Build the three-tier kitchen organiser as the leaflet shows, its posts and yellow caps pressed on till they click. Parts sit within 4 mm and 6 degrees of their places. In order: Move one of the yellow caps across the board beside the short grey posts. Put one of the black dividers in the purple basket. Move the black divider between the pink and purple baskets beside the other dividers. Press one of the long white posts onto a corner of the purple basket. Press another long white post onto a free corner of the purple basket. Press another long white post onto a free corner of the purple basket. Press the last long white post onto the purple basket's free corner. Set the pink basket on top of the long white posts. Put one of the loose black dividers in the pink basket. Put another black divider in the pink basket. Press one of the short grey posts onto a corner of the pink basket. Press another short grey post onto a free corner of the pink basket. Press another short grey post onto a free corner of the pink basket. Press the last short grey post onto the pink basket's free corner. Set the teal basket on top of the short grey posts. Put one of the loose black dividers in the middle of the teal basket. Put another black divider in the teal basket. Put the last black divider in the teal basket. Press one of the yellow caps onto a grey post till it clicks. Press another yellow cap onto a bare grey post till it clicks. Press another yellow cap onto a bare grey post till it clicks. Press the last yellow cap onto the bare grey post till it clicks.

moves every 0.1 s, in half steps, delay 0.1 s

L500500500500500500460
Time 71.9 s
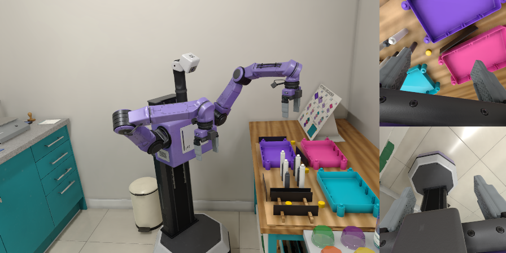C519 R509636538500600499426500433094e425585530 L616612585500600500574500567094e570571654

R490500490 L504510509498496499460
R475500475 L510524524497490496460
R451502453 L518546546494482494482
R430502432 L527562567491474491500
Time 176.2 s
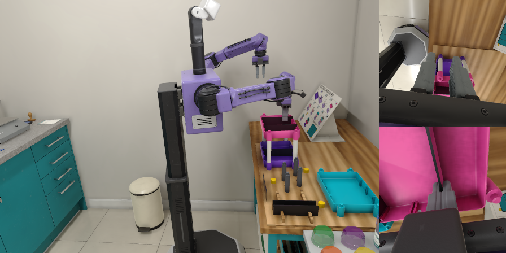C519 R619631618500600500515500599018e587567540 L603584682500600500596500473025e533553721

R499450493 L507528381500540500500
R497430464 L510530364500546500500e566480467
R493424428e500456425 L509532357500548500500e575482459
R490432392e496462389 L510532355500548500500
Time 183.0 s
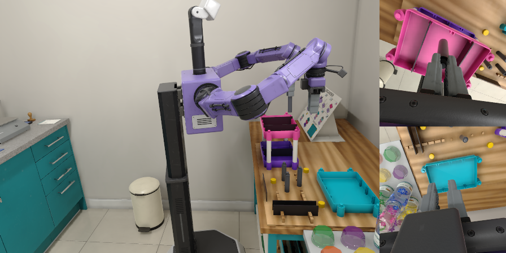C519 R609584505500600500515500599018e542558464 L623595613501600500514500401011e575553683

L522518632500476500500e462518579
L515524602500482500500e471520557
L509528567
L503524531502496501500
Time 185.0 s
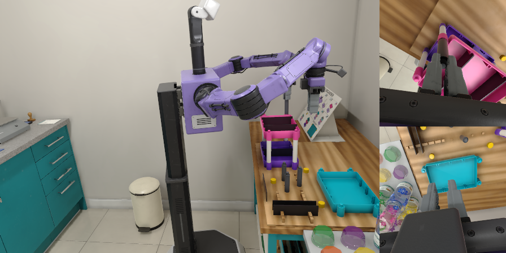C519 R608583505500600500515500599018e542557464 L627606635501600500527500404011e569560696

L502528501
L501518503
L499508502
L501500503e500502500
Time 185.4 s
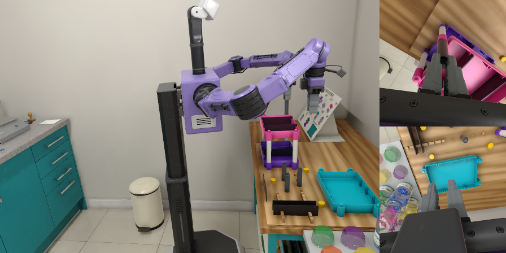C519 R609584505500600500515500599018e542558464 L627606635501600500527500404011e569560696

L499492502e501500498
L499490502
hold
hold
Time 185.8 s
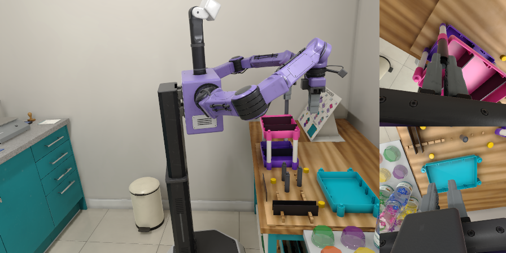C519 R609584506500600500515500599018e542558464 L627606635500600500527500404011e569561696

hold
hold
hold
hold
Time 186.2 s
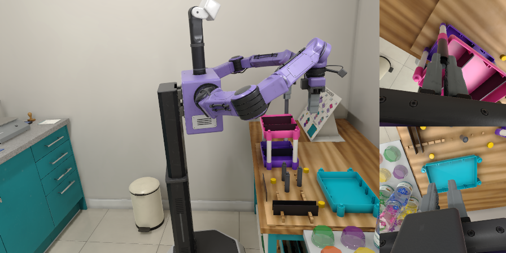C519 R609584505500600500515500599018e542558464 L627605635500600500527500404011e569560696

hold
L500502500
L500506500500498500514
L500508500
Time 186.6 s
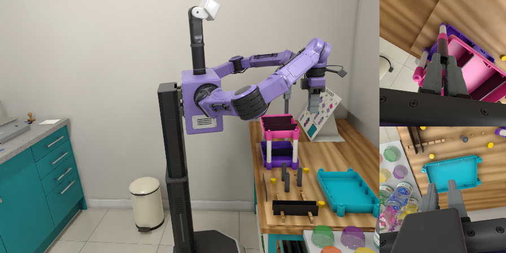C519 R609584505500600500515500599018e542558464 L627606635500600500527500404018e569560696

hold
hold
L500498500
L500480500
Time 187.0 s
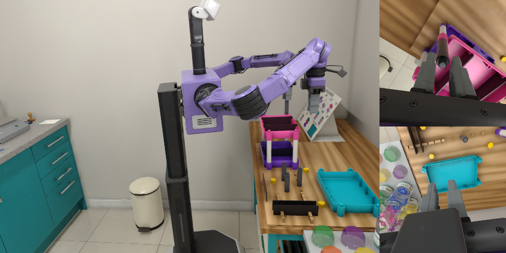C519 R609584506500600500515500599018e542558464 L627606635500600500528500404025e569561696

L499456502
L499430502
L500414500
L500418500e498462487
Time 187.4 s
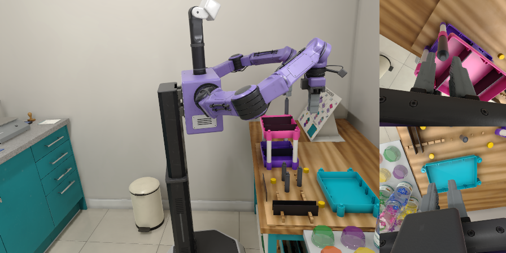C519 R609584506500600500515500599018e542558464 L627597636500600500528500404025e569555695

L500436500
L500462500
hold
hold
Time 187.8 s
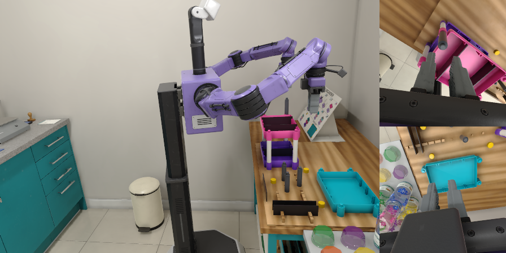C519 R609584505500600500515500599018e542558464 L627589635500600500528500404025e569552693

hold
hold
B500500495
B500500481
R499500497 B500500462
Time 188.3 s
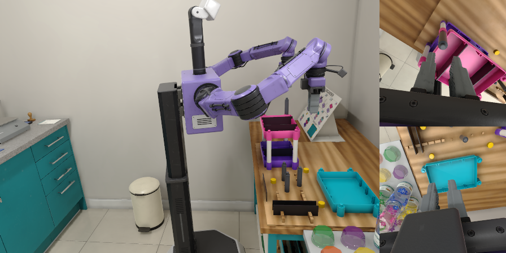C519 R609584505500600500516500599018e540558464 L627589635500600500527500404025e570552692

L500500496500502500500 B500500446
B500500442
R497500494 L499498493 B500500448
B500500465
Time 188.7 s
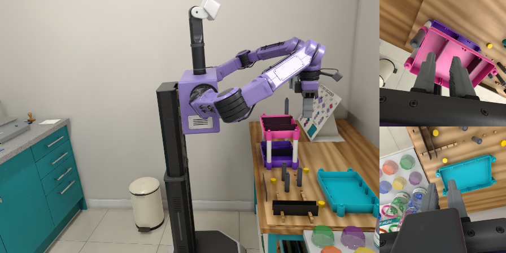C519 R597584492500600500528500596018e525558459 L632589618500600500515500401025e581552683

R499498506 B500500484
R503498511 L500500509
hold
L500500504
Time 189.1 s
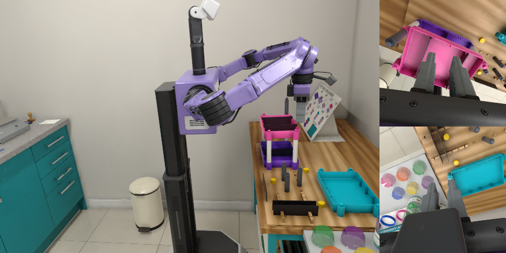C519 R590583485500600500534500594018e517558458 L633589609500600500508500400025e587552677

hold
hold
hold
hold
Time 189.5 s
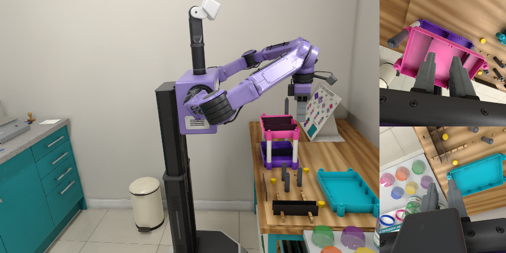C519 R591584485500600500534500594018e517558458 L633589609500600500508500400025e587552678

hold
hold
hold
L490512481500500500503
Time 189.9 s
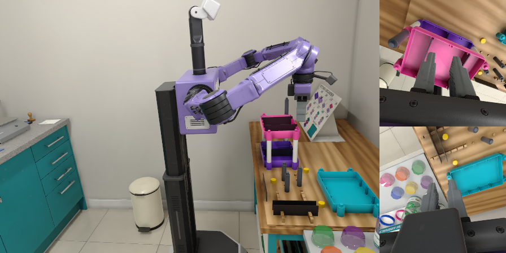C519 R591584486500600500534500594018e517558458 L633589610500600500508500400025e587552678

L478526461
L462546432
L452560413
L443570399e524522447
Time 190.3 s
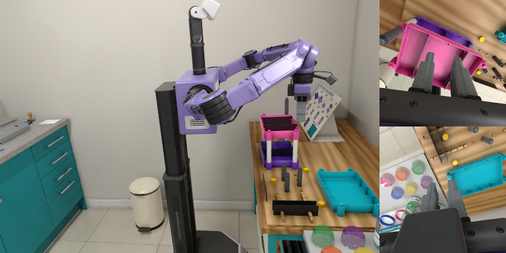C519 R591583486500600500534500594018e517558458 L629593603500600500508500400028e589553674

L439574394e525526441
L438572391e525528434
L439572394e523528428
L439572394e520528422
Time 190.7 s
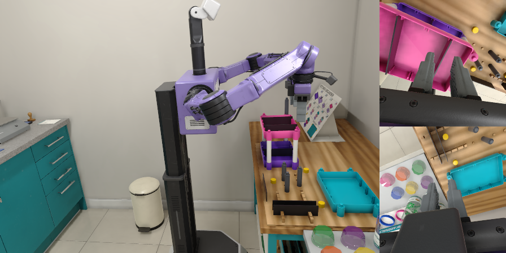C519 R591584485500600500534500594018e517558458 L620605586500600501508501400028e593557663

L439572394e516530416
L440574392e511528413
L440574392e507532408
L442574393e501536405
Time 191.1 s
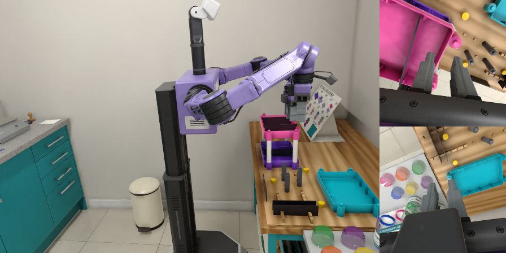C519 R591584486500600500534500594018e517558458 L610617569500600501508501400028e595561649

L441574395e496542402
L445580400
L449590409
L459604428
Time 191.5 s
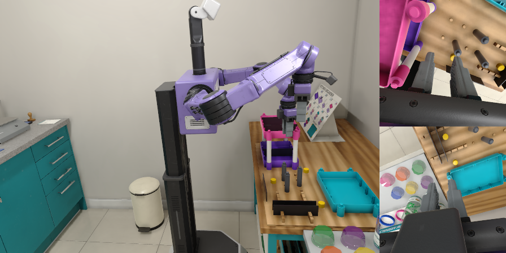C519 R591584486500600500534500594018e517557458 L600630552500600501508501400028e593568633

L471608448e484564441
L484596471
L493574487
L499544497
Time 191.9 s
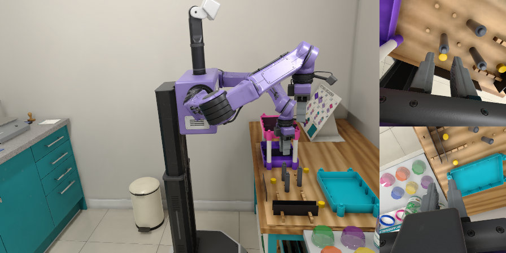C519 R591584485500600500534500594018e517558458 L595646543500600501508501400028e591577625

hold
hold
hold
L502500501
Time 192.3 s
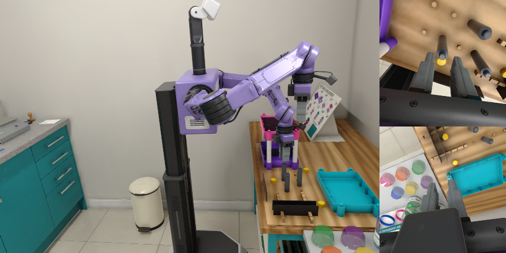C519 R591584486500600500534500594018e517558458 L595650543500600500508500400028e591578625

hold
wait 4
L501512503
L501526503
L501536503
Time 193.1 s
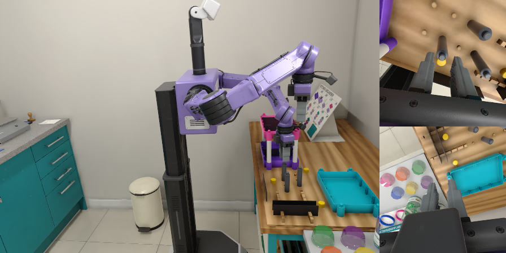C519 R591584485500600500534500594018e517558458 L596652543500600500508500400028e591579625

L501534503499500502500
L499522502
hold
hold
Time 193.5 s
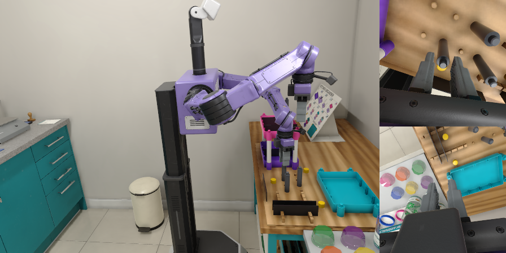C519 R591584485500600500534500594018e517558458 L596656543500600500508500400028e591581625

L500500500500500500472
hold
hold
hold
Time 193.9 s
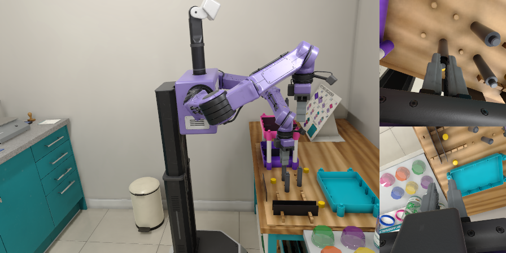C519 R591584486500600500534500594018e517558458 L596656543500600500508500400011e591581625

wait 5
L498500499
hold
hold
hold
L500476500e503492504
L500450500e505482507
L502412501e508458511
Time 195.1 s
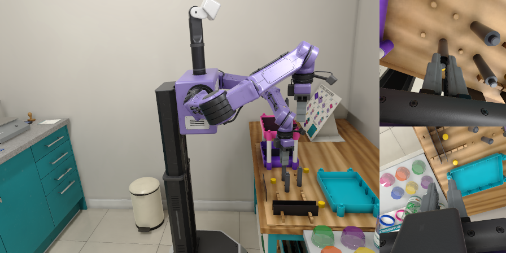C519 R591584486500600500534500594018e517558458 L595656543500600500508500400011e590581624

L499386502e508440511
L499368502e504426505
L498360504e502422505
L499362511e500420513
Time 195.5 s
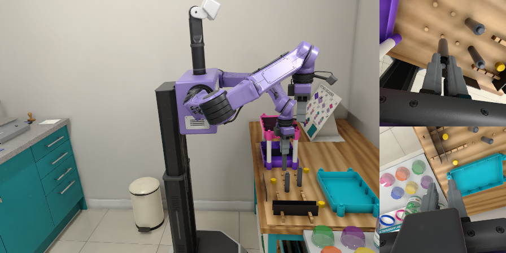C519 R591584486500600500534500594018e517558458 L596637543500600500509500400011e592570627

L500364525e500422525
L500372546e501424544
L501382569e503432565
L500402593e504442589
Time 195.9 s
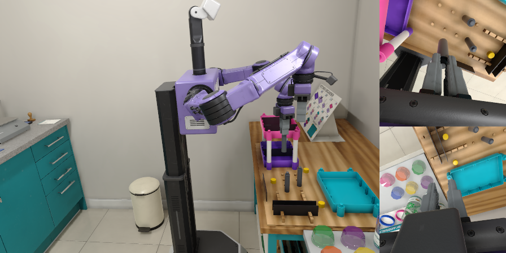C519 R591584485500600500534500594018e517558458 L596615547500600500508500400011e592557633

L501420612e503454604
L502444626e500468623
L503460633e494480629
L502474640e486488631
